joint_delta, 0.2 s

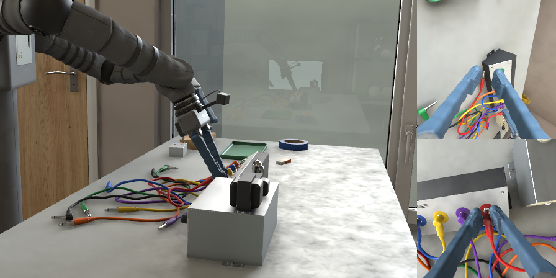R joints 96 54 -120 95 -134 63 58, 637 -388 87, 44 -15 -89, -34 -94 -1, 12. L joints 57 36 -65 97 -140 57 87, 659 46 138, 53 -54 -66, 47 -47 75, 19. Camera 477 -1558 388, 11 98 -18, 99 -11 2

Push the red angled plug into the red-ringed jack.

R478484504464506481496488 L500498500496501499498500
